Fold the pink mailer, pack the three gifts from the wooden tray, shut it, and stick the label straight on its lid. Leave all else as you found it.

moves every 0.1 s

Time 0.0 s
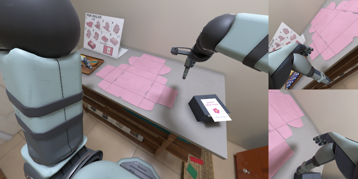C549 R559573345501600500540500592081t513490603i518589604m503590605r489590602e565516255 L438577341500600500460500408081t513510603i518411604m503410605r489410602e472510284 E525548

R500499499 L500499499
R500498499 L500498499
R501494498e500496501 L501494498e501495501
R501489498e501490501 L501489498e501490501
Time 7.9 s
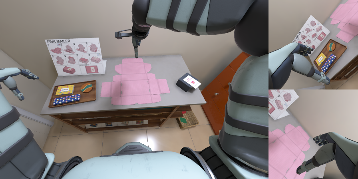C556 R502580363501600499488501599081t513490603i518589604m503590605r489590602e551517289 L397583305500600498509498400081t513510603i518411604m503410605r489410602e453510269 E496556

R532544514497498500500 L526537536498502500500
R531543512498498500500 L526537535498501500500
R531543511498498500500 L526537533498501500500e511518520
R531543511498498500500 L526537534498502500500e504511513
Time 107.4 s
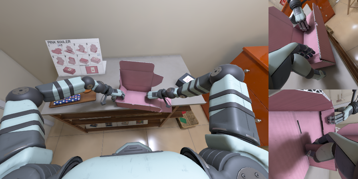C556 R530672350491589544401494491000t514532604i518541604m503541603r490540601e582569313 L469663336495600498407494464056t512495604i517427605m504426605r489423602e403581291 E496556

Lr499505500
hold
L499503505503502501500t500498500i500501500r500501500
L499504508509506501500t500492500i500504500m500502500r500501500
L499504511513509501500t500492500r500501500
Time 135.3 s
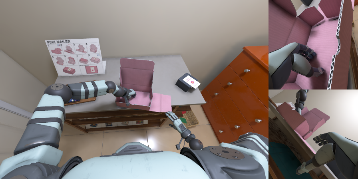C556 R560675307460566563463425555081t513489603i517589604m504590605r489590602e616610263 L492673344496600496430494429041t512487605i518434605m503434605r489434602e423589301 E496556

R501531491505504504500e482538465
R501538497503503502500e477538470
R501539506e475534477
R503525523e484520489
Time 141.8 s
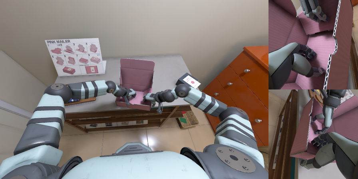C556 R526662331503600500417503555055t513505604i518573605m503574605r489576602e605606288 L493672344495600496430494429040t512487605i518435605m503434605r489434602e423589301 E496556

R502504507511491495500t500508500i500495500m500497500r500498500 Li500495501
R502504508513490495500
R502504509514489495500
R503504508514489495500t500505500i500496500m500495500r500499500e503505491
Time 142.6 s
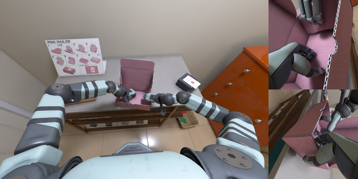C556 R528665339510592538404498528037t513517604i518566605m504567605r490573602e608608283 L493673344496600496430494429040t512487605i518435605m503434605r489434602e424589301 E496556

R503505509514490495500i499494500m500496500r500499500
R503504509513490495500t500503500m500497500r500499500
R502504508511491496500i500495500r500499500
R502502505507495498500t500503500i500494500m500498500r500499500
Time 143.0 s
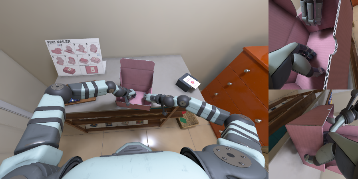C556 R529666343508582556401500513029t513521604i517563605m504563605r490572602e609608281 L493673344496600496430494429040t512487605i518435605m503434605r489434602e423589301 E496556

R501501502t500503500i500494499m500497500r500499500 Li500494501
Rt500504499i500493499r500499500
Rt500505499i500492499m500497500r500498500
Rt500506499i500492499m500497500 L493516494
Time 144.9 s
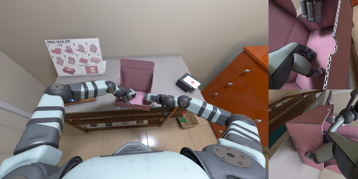C556 R529665343508582557401500513016t514527604i518557606m504555605r490559601e609607280 L492673344496600496430494429040t512487605i518434605m503434605r489434602e423589300 E496556

R499494500t501525488i499480493r500497500
R499494500t501526488m500492497 Lm500505501
Rt500527487i499479493m500491497r500498500
R498494500t500528486i499479492r500497499
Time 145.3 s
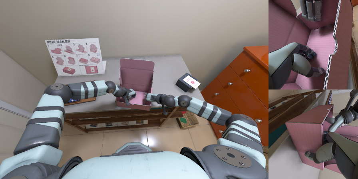C556 R529665343508582557401500513012t515529604i518554605m504553605r490557601e610607280 L492672344496600496430494429040t512487605i518435605m503434605r489434602e423589300 E496556

Rt500529485m500491497r500496499
Rt500530484i498481492m500492497
Rt500530484m500493497
Rt501528484i499483493m500492497r500498500 L494514494m501501501
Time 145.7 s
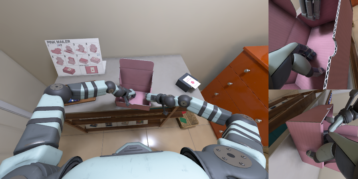C556 R529664343508582557401501513004t514533603i515549604m504550604r490553601e610607280 L492673344496600495430494429039t512487605i517434605m503437605r489434602e423589300 E496556

Rt502529483i502482492r500498500 L494515494m501500501
R497498500t501526485i503483493
R497500500t501524487i503485494m501494497 Lm500499501
R497503499t500522489i502487495m501495498
R497507499t499521490i499489496 Lm500499501
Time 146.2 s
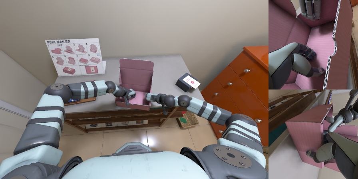C556 R529664343508581558401500513004t514532603i516548604m504549604r490551601e609607281 L492673344496600495430494429040t512487605i518433605m503436605r489434602e423589301 E496556

R498509499t499520491m500496498 Lm500499501
R498511499t499519491i501490496 Li501496501m500498501
R498513499r500500501 Li501496500
R498514499t500519492i501491497m500497499 Li501497500
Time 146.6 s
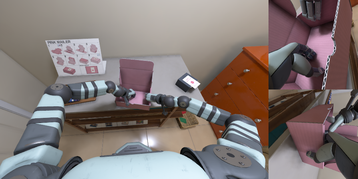C556 R529665344507581559401499513004t512532603i517548604m504549604r490551601e609608281 L492673345495600496430494428041t512487605i518432605m503435605r489434602e423589301 E496556

R499514499t501519492i500492497 Lm500499500
R499513500r500499500 Li501498501
R499513500t505518493i499490496m500496499r500498500 Li501499501m501498501
R499514500
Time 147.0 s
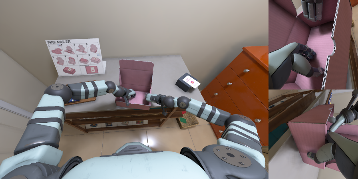C556 R529666344507581559401499513004t510531603i518548604m504549604r490551601e609608281 L492673345495600496431494428041t512487605i518432605m503435605r489434602e423589302 E496556

R499515500 Li501500501
Lm500498501
R499513499r500498500 Li500501501
hold
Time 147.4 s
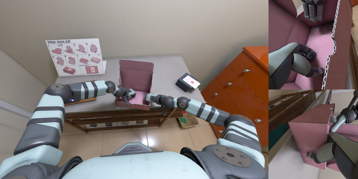C556 R529667344507580559401499513004t510531603i517547604m504548604r490550602e609609281 L492673345496600496431494428041t512487605i518432605m504435605r489434602e423589301 E496556

Li500502501
hold
Rr500498499 Lm500497501
R499511500497498499500 L495513496497500503500i501502501
R498510503497497499500 L494510497497498503500i501503501
R496509509498494499500 L492508498497495503500i501503500
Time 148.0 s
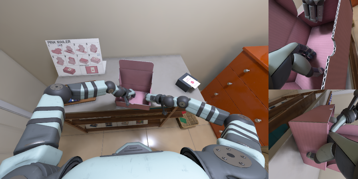C556 R528667345505581558401499510004t510530603i517546604m504548604r490548601e609608282 L491672345496600495432494427042t512487605i518432606m504434606r489434602e422589301 E496556

R493508516498490499500 L489507501497491503500i501504500
R491507520498488499500 L488507502497489503500
R491507519499488499500 L489506502497489502500i501506500m500499500
R493507515499490499500 L491506500498491502500i501506499
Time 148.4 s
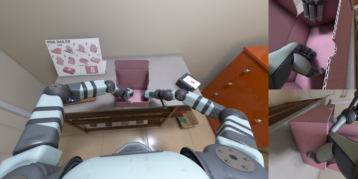C556 R525667351497581558400499497004t510530603i517546604m504548604r490548601e605607286 L488672346496600493443492418042t512487605i518432606m504433606r489434602e422588300 E496556

R495506510499493499500 L493505498498494501500i501507499
R497506505499496499500 L495505497498497501500
R499507501 Li500503499
Li499498500m500501500
Li499496501m500502501
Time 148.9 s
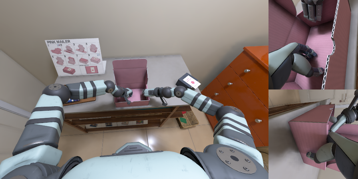C556 R523666354494581558401499490004t510530603i517547604m504548604r490548601e603607289 L487672346496600493448491415040t512487605i519438605m503432605r489434602e422588300 E496556

Li499497501
R500505499t502511496i500495498m500498499r500499500 L498500497498500501500i500498500m500503501
R499501500500500499500t500501500i500499500m500499500r500499500 L498493498i500498500m501504501
R499499500t500499500i500501500m500501500r500501500 L499482498498500501500m501504500
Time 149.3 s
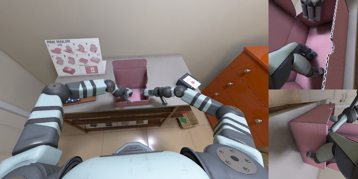C556 R523666354494581559401500490006t510529604i518548604m504549605r490549602e603607288 L487671345495599491448489415040t512487605i518435605m503434606r489434602e422587299 E496556

L500470497m500501500
R500500496500500500500t500500499i500501500m500501500r500502500 L500462495
Rt500499500i500501500m500502500 L500460494e494480500
Rt500496500i500504500m500504500r500505500 L498460492500501500500
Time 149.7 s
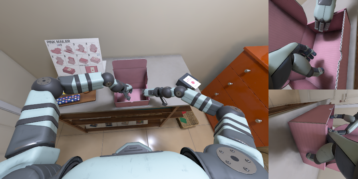C556 R523666353494581559401500490010t510527603i518549605m504550605r490551602e603606288 L487655343495599490448489415040t512487605i518434605m503435606r489434602e420579300 E496556

Rt502491500i500511500m500509500r500509500 L494463489502503499500
R500498498t502491501m500509501r500509500 L488468483505505496500
R500493494i500508501r500507500 L481478476508509493500
R500485489 L477486471510511492500
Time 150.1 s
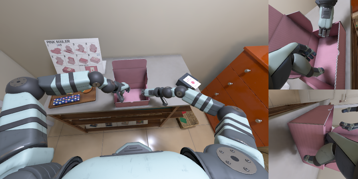C556 R523665352494581558401500490027t512519604i518559605m504559605r489560602e603606288 L483645337499600497442497419040t512487605i518434605m503435606r489434602e409572293 E496556

R500477482m500502500 L477491472510511492500
R501471478e513489492 L481493477508509493500e462513467
R503468476499500500500t501500500e513487491 L487496484506507495500e474511476
R508469478496500500500e513484493 L494498491504504497500e486506486
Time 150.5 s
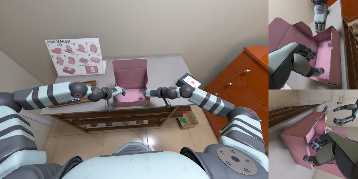C556 R525652344494581558401500490030t512518604i518561605m504561605r489561602e610601285 L477641328509599510431514428040t512487605i518434605m503435606r489434602e394576281 E496556

R517472482491500499500 L498499496e494503494
R523478487487499499500 Le500501499
R524482491486499499500
R521486493488500499500
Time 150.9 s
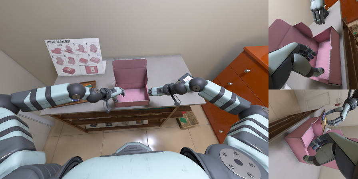C556 R534644338495590543401500489030t513518604i518561605m504561605r489561602e614593283 L476641327510599510431514429040t512487605i518434605m503435606r489434602e392577279 E496556

R515491495491500499500
R508495496495500499500
hold
hold
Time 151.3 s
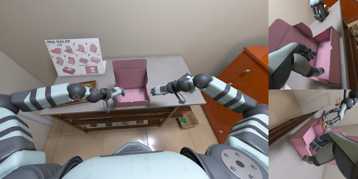C556 R537642337496593538401500489030t513518604i518561605m504561605r489561602e615590283 L476641327510599510431514429040t512487605i518434605m503435606r489434602e392577279 E496556

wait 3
L500501499
R500500498
hold
hold
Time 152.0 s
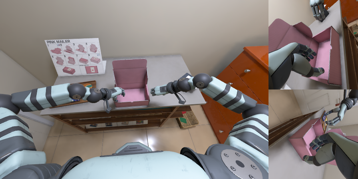C556 R537642337496593538401500489030t513518604i518561605m504561605r489561602e615590283 L476642327510599510431514429040t512487605i518434605m503435606r489434602e392577279 E496556

hold
B502503500
B506511501
B511519502
B511520503
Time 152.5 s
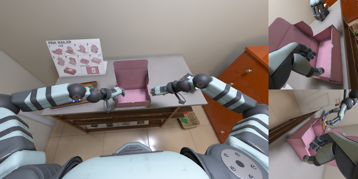C556 R536642338496592538401500489030t513518604i518561605m504561605r489561602e613590284 L475641328510599511431514429040t512487605i518434605m503435606r489434602e390577280 E496556

B507512502
hold
hold
hold
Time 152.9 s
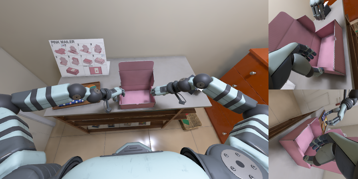C556 R538642337497593538401501490030t513518604i518561605m504561605r489561602e616589282 L477642327510599510431515429040t512487605i518434605m503435606r489434602e393577279 E496556

hold
hold
hold
hold
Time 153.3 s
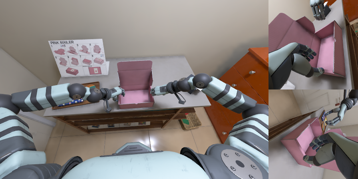C556 R537642337496593538401501489030t513518604i518561605m504561605r489561602e615590283 L476642327510599510431514429040t512487605i518434605m503435606r489434602e393577279 E496556

hold
hold
hold
Lt501502500i500498500m500499500
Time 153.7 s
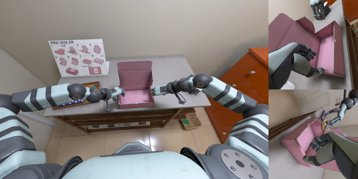C556 R537642337496592538401500489030t513518604i518561605m504561605r489561602e615590283 L476642327510599510431514429040t512487605i518434605m503435606r489434602e392577279 E496556

Lt500512500i500486498m500492499r500496500
Lt499528496i500470493m500478497r500484499
Lt499537489i500462487m500463490r500471494
Lt499532486m500464487r500462487
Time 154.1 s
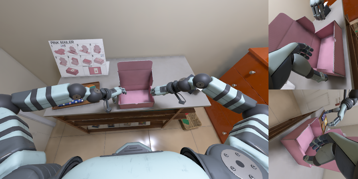C556 R537642337496593538401500489030t513518604i518561605m504561605r489561602e615590283 L476642327510599510431514429073t512504604i518415602m503422604r489425602e392577279 E496556

Lt501521487i500482490m500477490
Li500492494m500488492
Lt501504496r500492495
hold
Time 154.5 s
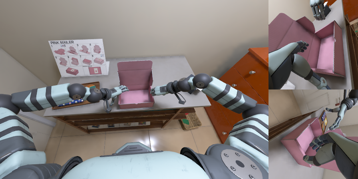C556 R537642337496593538401500489030t513518604i518561605m504561605r489561602e615590283 L476642327510599510431514429081t512531590i518390590m503391592r489392589e392577279 E496556

R501499498500501500500t500496500i500503500m500503500r500503500 L499500499500499500500t500497502i500505504m500504504r500503503
R503499497499504501500t500493500i500507500m500507500r500507500 L496500498500496500500t500493505i500509507m500509507
R506498495498508503500t500490500i500510500m500510500r500510500 L492501497499492500500t500490508i500510508m500510508r500505504
R510498493498512504500t500489500i500511500m500511500r500511500 L488501496498487500500t500496503i500501500m500500499r500505503
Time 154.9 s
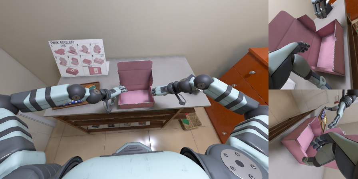C556 R539642336497593536400499495041t513513605i518567605m503567605r489567602e616589281 L475642327510599510435514425081t512526594i518397596m503397597r489394592e392577278 E496556

R514497492497515505500t500488500i500511500m500511500r500512500 L486502496498483501500t500503497i499500500m501500500r500501501
R515497491496517505500t500488500i500511500m500511500r500511500 L485502496498481501500t500502498i500502501m500502501r500504503
R515497491496517505500t500488500i500510500m500512500r500512500 L485502496497481501500t500500501i500503503r500503503
R514498491496517506500t500488499i500511499m500512500 L484503496497481501500t500498502
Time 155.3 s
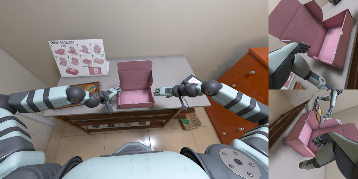C556 R544641334498594533401493515066t513500605i518579606m503579605r489579602e622586273 L469643326507599509454511412081t513526593i517398596m503398597r489397594e392575279 E496556

R514498491497517506500t500491499i500509499m500509500r500509500 L484503496497482501500t500497502i500501501m500501501r500502501
R515498491496518506500 L483503496497481501500t500497502e508496509
R515497491496518505500 L483503496497481501500i500503501
R515498491496517505500 L484502496497481501500t500491504i500507503m500503501
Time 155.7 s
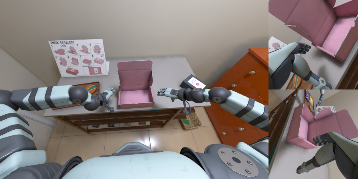C556 R551641330498596527411486543081t513490603i518588605m503589606r489590602e625581264 L462645324503600506482506402081t513522597i518401598m503400599r489400596e394573282 E496556

R515498491497517505500 L484502496497481501500t500499501i500501500m500499500
R515498491497517506500 L484503497498481501500i500498499m500499500
R515497491496518506500 L483502499498481501500e517487512
R515497491496518506500 L481502502498481500500e517483512
